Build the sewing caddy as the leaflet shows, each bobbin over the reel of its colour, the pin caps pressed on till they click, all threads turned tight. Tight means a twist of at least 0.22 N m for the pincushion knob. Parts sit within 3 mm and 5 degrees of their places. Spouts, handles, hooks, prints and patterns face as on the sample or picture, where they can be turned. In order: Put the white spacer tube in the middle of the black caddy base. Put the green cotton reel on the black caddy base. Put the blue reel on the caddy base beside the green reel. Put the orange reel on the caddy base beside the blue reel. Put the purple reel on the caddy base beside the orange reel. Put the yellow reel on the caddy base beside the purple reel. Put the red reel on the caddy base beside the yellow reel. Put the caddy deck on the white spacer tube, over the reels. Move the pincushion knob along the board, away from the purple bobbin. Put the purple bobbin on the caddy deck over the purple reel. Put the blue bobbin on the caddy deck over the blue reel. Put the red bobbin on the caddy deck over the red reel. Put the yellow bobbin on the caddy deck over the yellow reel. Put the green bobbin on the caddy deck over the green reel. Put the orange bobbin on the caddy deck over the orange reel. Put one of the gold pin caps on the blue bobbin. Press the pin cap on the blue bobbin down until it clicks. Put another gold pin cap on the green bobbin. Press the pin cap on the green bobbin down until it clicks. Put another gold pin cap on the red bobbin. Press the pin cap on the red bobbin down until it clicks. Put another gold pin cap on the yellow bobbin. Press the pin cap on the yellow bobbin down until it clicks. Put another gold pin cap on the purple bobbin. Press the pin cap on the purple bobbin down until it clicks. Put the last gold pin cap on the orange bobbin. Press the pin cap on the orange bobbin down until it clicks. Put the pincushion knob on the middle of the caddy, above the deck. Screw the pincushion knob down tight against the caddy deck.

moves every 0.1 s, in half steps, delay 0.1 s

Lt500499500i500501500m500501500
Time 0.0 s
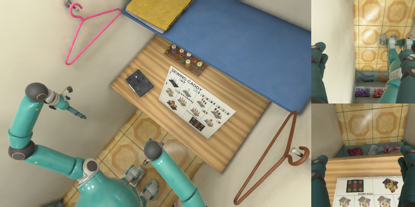C571 R478713251500600499424500566126t500425646i512574647m488574647e520672192 L370682305500600500576500434126t500575645i512426647m488426647e331660253

R492514506498504492500 L510506496500500502500t500491500i500509500m500509500
R482536514494512480500 L528514490500498504500t500488500i500512500m500512500e500504510
R474550516490516470500 L542520486500496502500t500489500i500511500m500511500e500510520
R474554514490516468500 L548522486500496500500t500492500i500511500m500511500e500512524
R476554508492516468500 L544518488500496498500t500494500i500511500m500511500e502512526
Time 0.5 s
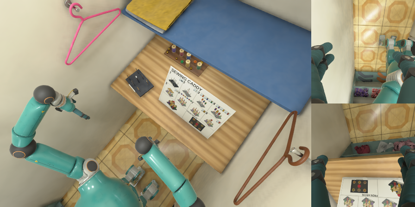C571 R474722253516599493432516571126t500425646i512574647m488574647e513671198 L377686303498600500577501436107t500562646i512439647m488439647e331661255

R480554504494514466500 L538512490500498496500t500494500i500511500m500511500e500516528
R482556498494514466500 L524508494500498496500t500494500i500511500m500511500e498514520
R482556492494514466500 Lt500493500i500511500m500511500
R484556484496512466500 Lt500492500i500511500m500511500
R488558478498510466500 L500500500t500492500i500511500m500511500
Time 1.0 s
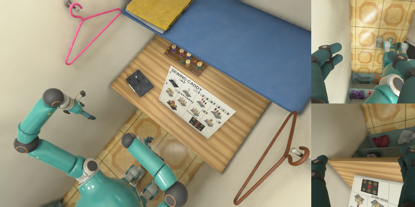C571 R470737253544588483451540578126t500425646i512574647m488574647e498672211 L384688301500600500578500437080t500553646i512456647m488456647e331664260

R490558470498508464500e446514530 Lt500491500i500512500m500512500
R492558464498508464500e446514528 Lt500491500i500512500m500512500
R496556456498506464500e450518526 Lt500491500i500512500m500512500
R500558446500506464500e452522524 Lt500489500i500506500m500506500
R504558438500504464500 Lt500488500i500505500m500505500
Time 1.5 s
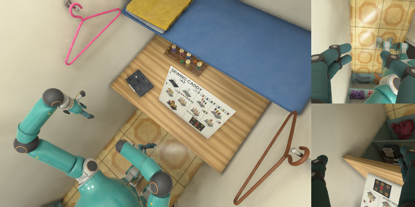C571 R468752243570567477474554580126t500425646i512574647m488574647e483677219 L384688301500600500578500437050t500539646i512473647m488473647e331664260

R508556430500502464500 Lt500488500
R510554422502500466500 Lt500496499i500506499m500506499
R514552418504498466500 Lt500488496i500511497m500511497
R514544426502498472500 Lt500497500i500500499m500500499
R512532440502498478500 Li500497501m500497501
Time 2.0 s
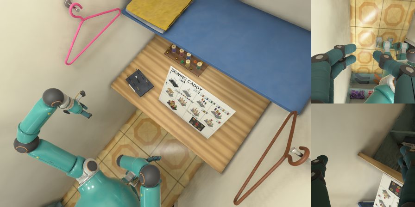C571 R472766223589540479493558581126t500425646i512574647m488574647e470686225 L384688301500600500578500437025t500524644i512482645m488482645e331664260

R508518462502498488500
R502508486500500496500e488506502
R500502498e496500500 Li500499500m500499500
Re496494498
hold
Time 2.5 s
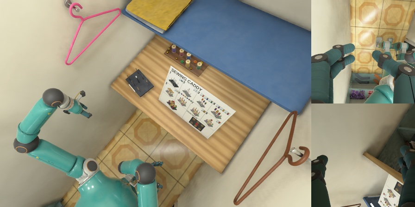C571 R473769216592533479497558581126t500425646i512574647m488574647e464691227 L384688301500600500578500437031t500525646i512477647m488477647e331664260

hold
hold
R500496500e508502502 L500496500e498502506
R500484500e514498502 L500484498e496498514
R500470502502500500500e516484500 L500468498e496482512
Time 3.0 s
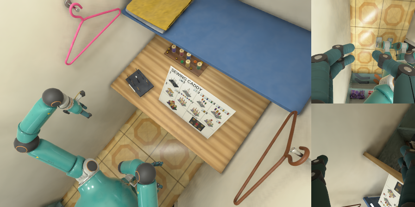C571 R473768216592533479497558581126t500425646i512574647m488574647e464690227 L384687301500600500578500437031t500525646i512477647m488477647e331664261

R500458502e514472498 L498456500500500498500e498464504
R500448500e514462496 L498448498e502454496
R500446500500500498500e512460494 L500446498502500500500e504454496
R500452500e508462494 L500452500e502456498
R500456500e506462494 L500456500e500458500
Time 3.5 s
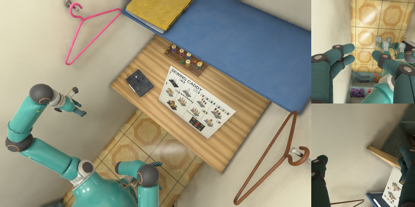C571 R473755216592533480498557582126t500425646i512574647m488574647e469682226 L383674301500600501578500437031t500525646i512477647m488477647e331655262

R500458500e504462494 L500458500e498458500
R500458500e502462494 L500458500e498458500
R500460500e502460494 L500460500e498458500
R500462500e502464492 L500462500e498458500
R500462500e504466492 L502462502e498456500
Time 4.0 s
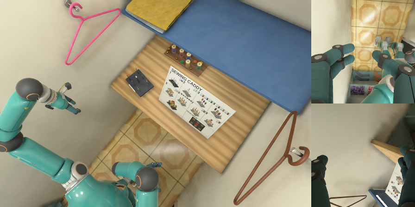C571 R473744216592533480498558582126t500425646i512574647m488574647e470671224 L383662300500600501578500437031t500525646i512477647m488477647e331643262

R500470500e502470492 L502470502e496456500
R498486500498500502500e502486496 L504486504498500500500e496468502
R498500500e506502500 L504500504e500490506
hold
hold
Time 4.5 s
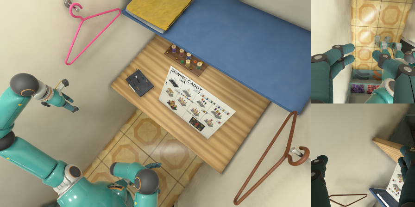C571 R473739216592533479497558581126t500425646i512574647m488574647e470666223 L384658301500600500578500438031t500525646i512477647m488477647e330634262

hold
hold
B500500499
B502502493
B505505483
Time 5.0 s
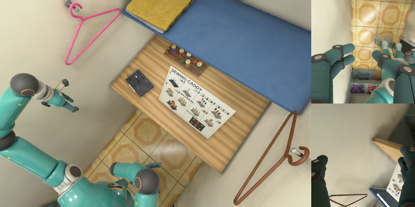C571 R473739216592533479497558581126t500425646i512574647m488574647e471666223 L384658301500600500578500437031t500525646i512477647m488477647e331634262

B508507473
B510510463
B513512455
B515514447
B517516440
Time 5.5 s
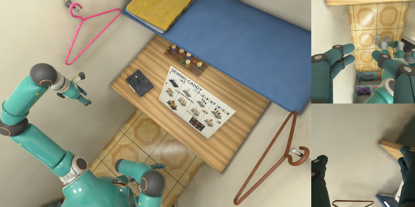C571 R479739214588533467508558581126t500425646i512574647m488574647e476666221 L402658310500600500569500428031t500525646i512477647m488477647e342634276

B519517433
R500500500 B520518428
B522519424
B523520422
B523520421
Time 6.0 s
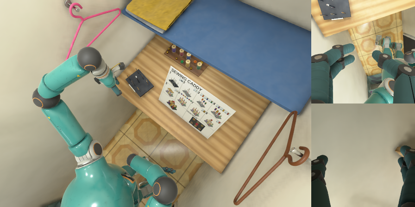C571 R489739208577533445529558576126t500425646i512574647m488574647e488666215 L440658321500600500547500412031t500525646i512477647m488477647e372634303

B523520421
B522520421
B522519424
B521518428
B519517433
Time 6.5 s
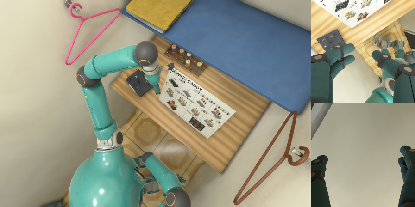C571 R498739198557533425550558564126t500425646i512574647m488574647e500666205 L485658320500600500519500402031t500525646i512477647m488477647e415634323

B517516438
B515514445
B513512453
B511510462
B508507472
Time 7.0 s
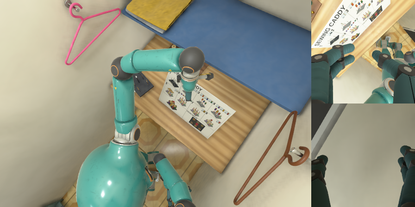C571 R502739189540533414563558552126t500425646i512574647m488574647e506666196 L516658312500600500498500400031t500525646i512477647m488477647e450634330

B505505481
B502503491
hold
hold
hold
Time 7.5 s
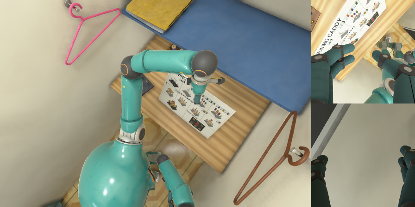C571 R503739187536533413565558549126t500425646i512574647m488574647e507666193 L522658309500600500493500400031t500525646i512477647m488477647e459634330

hold
hold
hold
hold
R496502499489508509500e489500519 L524514483502502508500
R491502499479514517500e475494539 L550530464502502518500
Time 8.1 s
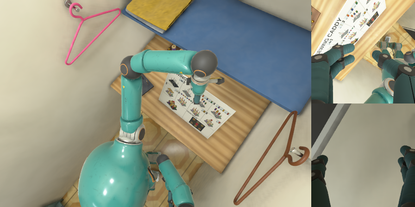C571 R503739187535533412565559548126t500425646i512574647m488574647e507666193 L522658308500600500493500400031t500525646i512477647m488477647e459634330

R488504496475516522500e471498545 L561548450501504523500
R485504494475516522500e473504542 L559562443500506522500e575486445
R480502494474516523500e473508539 L545578446495506521500e568508469
R477500491476514525500e483516527 L529588452491508516500e553526498
R471500485477512526500e498526510 L506596463486508510500e528540529
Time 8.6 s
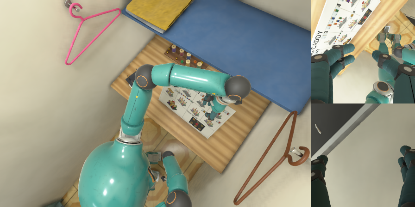C571 R498739186515516402555580522126t500425646i512574647m488574647e500667204 L536674295479598499489497401031t500525646i512477647m488477647e476629316

R468502480479512527500 L484600474482506505500
R464500478481508528500 L465598490478504500500
R463498477485506526500 L453592504476504496500
R476498486 L446580514477504494500
R492500497498502503500 L444570522479502492500
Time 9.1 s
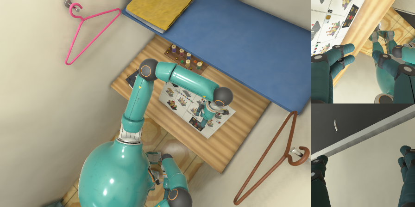C571 R489739180506501400535594503126t500425646i512574647m488574647e501674204 L529701291477596483483479404031t500525646i512477647m488477647e476643331

R500500500 L444560524481502492500
L448552530481500492500e461668570
L449546535483498493500e445648547
L438546547481496492500e422636531
L427544556480496491500e394620519
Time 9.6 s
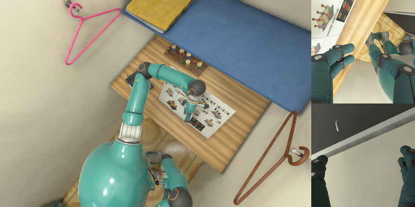C571 R489739180505501400535594502126t500425646i512574647m488574647e502674204 L514715298485593466481464409031t500525646i512477647m488477647e464682353

L422538567480492491500e375588505
L422528570481490492500e364552496
L423520573486486493500e361522486
L424510574489480495500e364498479
Re501498498 L424498571492474497500e373472473
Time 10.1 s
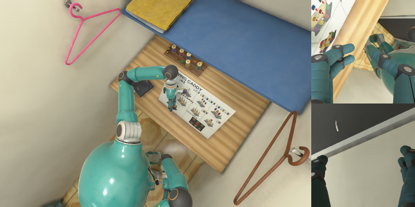C571 R488739180505501400535594502126t500425646i512574647m488574647e502674204 L495723315497587451486451414031t500525646i512477647m488477647e430704353

L422494567496470502500e379452464
L425486555502468504500e394442460
L430484541509466508500e414458460
L435486528515468510500e433476460
L435488520516470511500e435482457
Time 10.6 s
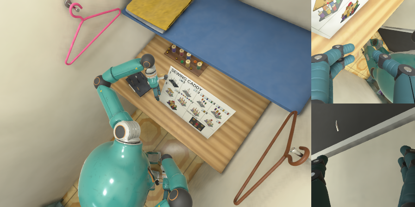C571 R488739180505501400535594502126t500425646i512574647m488574647e502674204 L472720332511588454514452413031t500525646i512477647m488477647e399693343

L433488516519472511500
L428492516524474512500
L423496520528478512500
L419496529530484513500
L420496542531492512500
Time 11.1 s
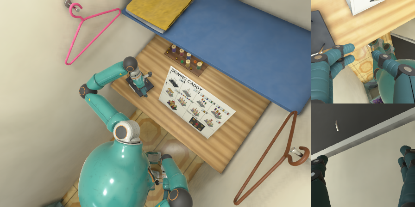C571 R488739180505501400535594503126t500425646i512574647m488574647e502674204 L452718338510597477539475412031t500525646i512477647m488477647e382689330

L423498551530498509500
L437498549524502507500
L453498540518504505500
L475500526512504504500
hold
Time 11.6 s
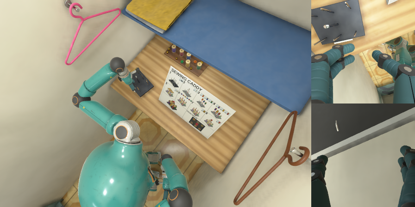C571 R488739180505501400535594503126t500425646i512574647m488574647e502674204 L436717349504600499541497409031t500525646i512477647m488477647e373690319

hold
hold
L500500500
B502503500
B508508500
B515516500
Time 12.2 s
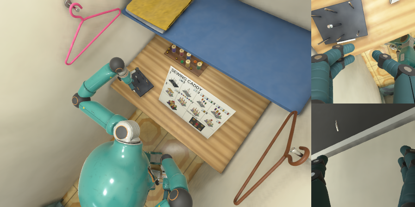C571 R488739180505501400535594503126t500425646i512574647m488574647e502674204 L434717351503600501540500408031t500525646i512477647m488477647e373690319

B521522500
B525528500
B528531501
B530533501
B530533500
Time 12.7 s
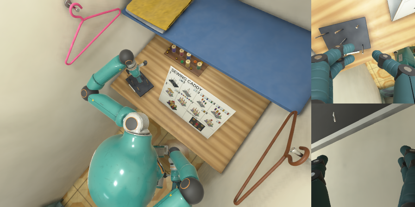C571 R502739192505501400535594503126t500425646i512574647m488574647e515674216 L447717362503600501540500409031t500525646i512477647m488477647e386690330

B529532500
B526529500
B522524501
B517518500
B511512500
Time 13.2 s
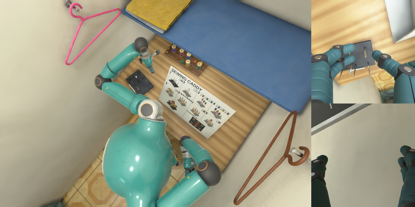C571 R519739207505501400535594502126t500425646i512574647m488574647e532674231 L464717378503600501541499409031t500525646i512477647m488477647e403690344

L498498496500500500500
hold
hold
hold
hold
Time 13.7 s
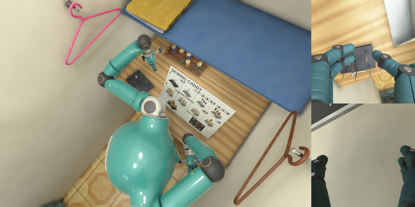C571 R521739209505501400535594503126t500425646i512574647m488574647e535674233 L467717379503600501541499409031t500525646i512477647m488477647e406690347

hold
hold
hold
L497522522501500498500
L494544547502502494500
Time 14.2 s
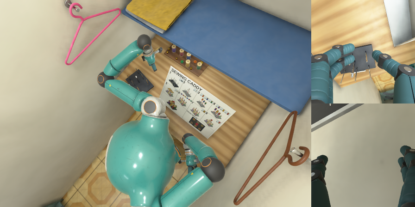C571 R521739209505501400535594503126t500425646i512574647m488574647e535674233 L467717380503600501541499409031t500525646i512477647m488477647e406690347

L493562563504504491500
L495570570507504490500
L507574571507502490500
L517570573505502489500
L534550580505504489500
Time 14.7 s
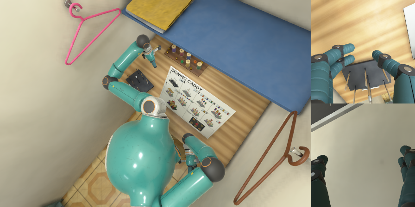C571 R521739209505501400535594503126t500425646i512574647m488574647e535674233 L466734396511599504538499408031t500525646i512477647m488477647e408703348

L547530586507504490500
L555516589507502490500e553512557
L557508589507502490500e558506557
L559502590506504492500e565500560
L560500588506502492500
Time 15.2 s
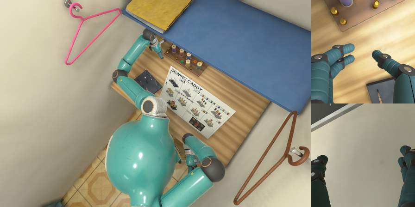C571 R521739209505501400535594503126t500425646i512574647m488574647e535674233 L478742419521598507535499406031t500525646i512477647m488477647e420708361

L560498588
L560496588
L560496586
L557498579
L544502563
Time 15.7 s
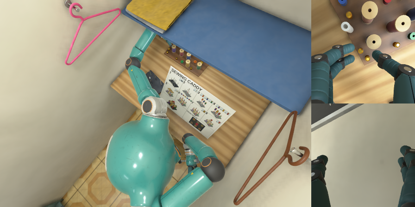C571 R521739209505501400535594503126t500425646i512574647m488574647e535674233 L494743443524597508534500406031t500525646i512477647m488477647e442703377

L529506542
L514504522
hold
hold
hold
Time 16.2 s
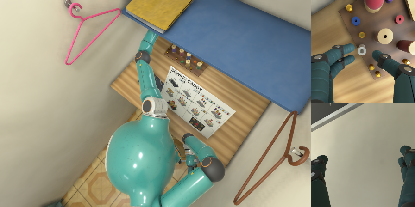C571 R521739209505501400535594503126t500425646i512574647m488574647e535674233 L501744453524597509534500406031t500525646i512477647m488477647e455699382

L503520500t500494500i500505500m500505500e502520497
L503540500
L502542501t500494500i500505500m500505500
L500532500t500494500i500505500m500505500
L501518498t500494500i500505500m500505500
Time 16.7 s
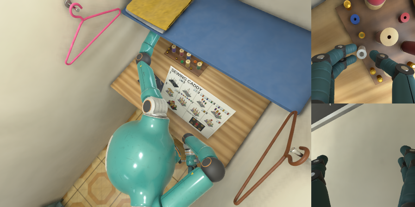C571 R521739209505501400535594503126t500425646i512574647m488574647e535674233 L501750453524597509534500406021t500519646i512481647m488481647e456703381

L500506500t500494500i500505500m500505500
Lt500494500i500505500m500505500
L500500500t500494500i500505500m500505500
Lt500497498i500502499m500502499
Lt500494497i500504498m500504498
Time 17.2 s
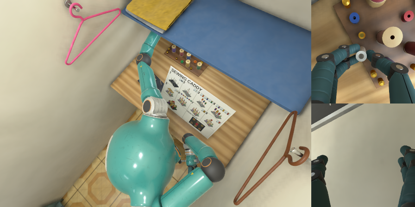C571 R521739209505501400535594503126t500425646i512574647m488574647e535674233 L502752453524597509534500406009t500512647i512487647m488487647e456704381

L498496499t500490495i500507497m500507497
L498470499t500489495i500508497m500509497
L493446493t500489495i500509496
L467456467500496500500
L436480438500492500500i500509497
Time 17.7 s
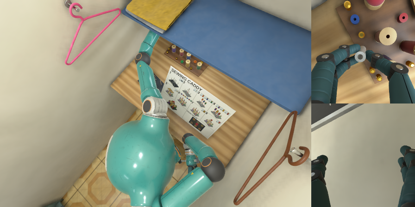C571 R521739209505501400535594503126t500425646i512574647m488574647e535674233 L501748453524597509534500406007t500511645i512487647m488487647e454701381

L422496426498490499500i500508497e396530450
L422502423498490499500e405534444
L425506423498490499500e411528438
L425504423497490500500e418520433
L427496422497490500500e424514430
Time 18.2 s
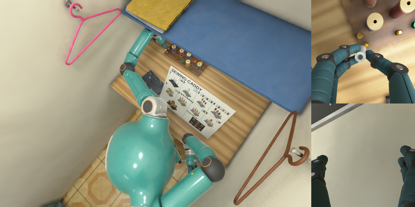C571 R521739209505501400535594503126t500425646i512574647m488574647e535674233 L482744434523597512543501410007t500511645i512487646m488487647e428707367

L430490419498490499500e431512428
L434482417498490499500e435506423
L439476416499490502500e442498426
L445468415499490502500e449496426
L448462417498490499500
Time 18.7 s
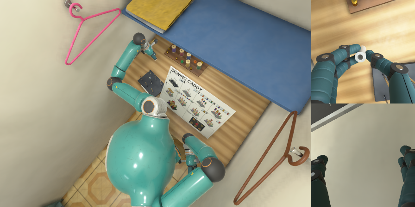C571 R521739209505501400535594503126t500425646i512574647m488574647e535674233 L463740411522597514552501414007t500511645i512487646m488487647e409710347

L447460419498492499500
L443456421497492500500
L440456422497490500500
L441456424498490499500e474484421
L440458429498490499500t500490496m500509496e480490420
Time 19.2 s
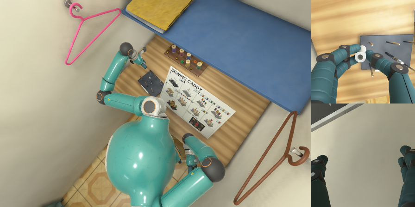C571 R521739209505501400535594503126t500425646i512574647m488574647e535674233 L448728389520597516559501420007t500511645i512487646m488487647e398705325

L443462436497492500500
L458480451
L473496469500498500500
L488504486
hold
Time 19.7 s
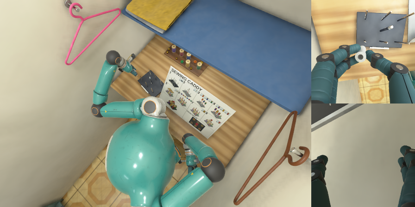C571 R521739209505501400535594503126t500425646i512574647m488574647e535674233 L435721374520597517564501423007t500511645i512487646m488488646e394703307

hold
hold
L527496497499508502500
L557492491499518504500
L581498488500526507500
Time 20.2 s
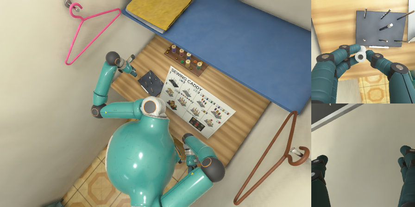C571 R521739209505501400535594503126t500425646i512574647m488574647e535674233 L437721373520597516562500422007t500511645i512487646m488488646e394703307

L592508486500530507500
L580514487501526506500
L555514492500518503500
L528508495
hold
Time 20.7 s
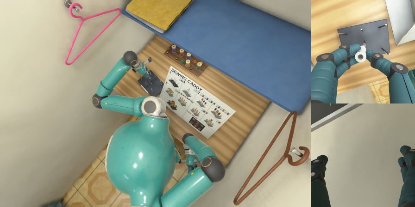C571 R521739209505501400535594503126t500425646i512574647m488574647e535674233 L457723370517598512543504410007t500511645i512487646m488488646e396700321

hold
hold
L500500500501502498500
hold
L500502500
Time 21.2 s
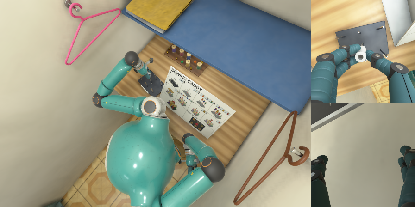C571 R521739209505501400535594503126t500425646i512574647m488574647e535674233 L458723370518598512542504409007t500511645i512487646m488488646e396701321

L500506500
L500508500
L500508500
L500508500
L500508500
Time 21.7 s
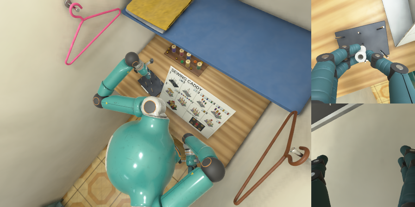C571 R521739209505501400535594503126t500425646i512574647m488574647e535674233 L459725370518598513542504409007t500511645i512487646m488488646e396702321

L500506500
hold
hold
hold
L500540500e505538489
L500580500e515572479
